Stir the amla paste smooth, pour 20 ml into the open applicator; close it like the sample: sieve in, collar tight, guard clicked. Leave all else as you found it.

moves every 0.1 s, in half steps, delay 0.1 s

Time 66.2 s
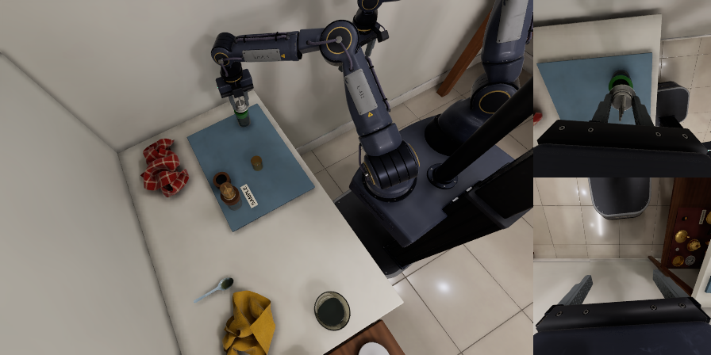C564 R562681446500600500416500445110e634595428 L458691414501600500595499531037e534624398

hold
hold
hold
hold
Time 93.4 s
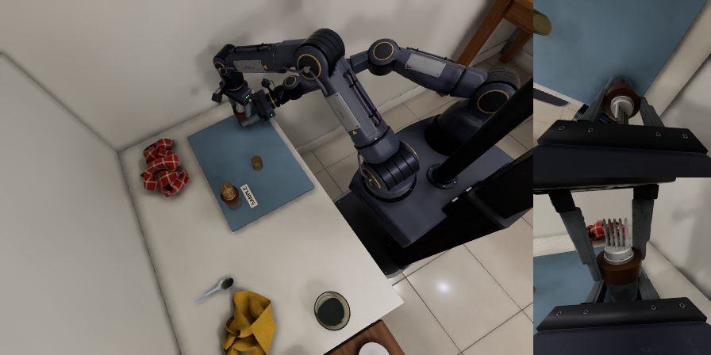C564 R454710414410529468467500594051e582670437 L457701415500600500430500572059e520613376

hold
hold
L506500500498506498510
L506500500498506498509
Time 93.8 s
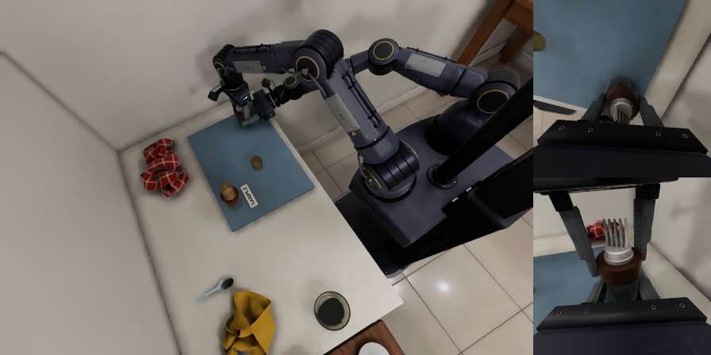C564 R454710414410529468466500594051e582670437 L457701415499600500434500575059e520613376

hold
hold
L504496500500504500500
L504484500
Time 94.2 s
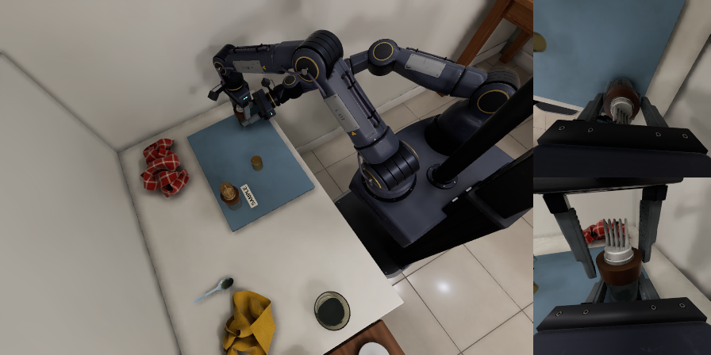C564 R454710413411529465463500593051e582670437 L458701415500600499436501577068e519613376

L502468500e508494502
L500444498500498500500
L502426494
L508422474500504502500
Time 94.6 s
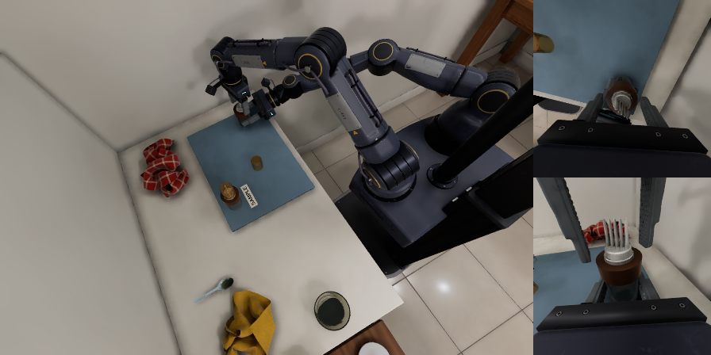C564 R454710413411529465463500593051e582670437 L458691414500600499436501577068e522610374

L515436452500512502488
L523464424500522500500
L530494401500530500500
L534520389500536500500
